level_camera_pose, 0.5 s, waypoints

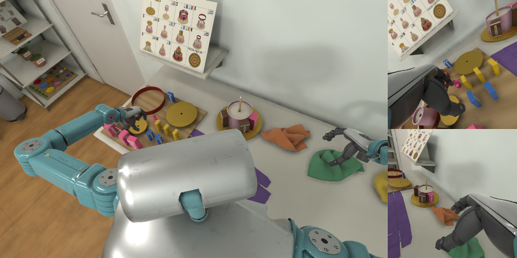R 372 695 348, -42 90 7, 15 0 99, 81, tips 15 -2 124, 21 95 126, 4 95 125. L -360 844 621, 9 100 -3, -42 1 -91, 35, tips 15 -13 124, 15 -81 125, 6 -44 74. Base. Camera 990, -10 83 56, 99 12 0
R593674337458590507515500599081t500500500i500500500m500500500 L410711405509600497458501409035t500500500i500500500m500500500 B500500500

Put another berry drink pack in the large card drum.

R593674337458591507515500599082 L383712401501600499443500418035i500499500m500500499
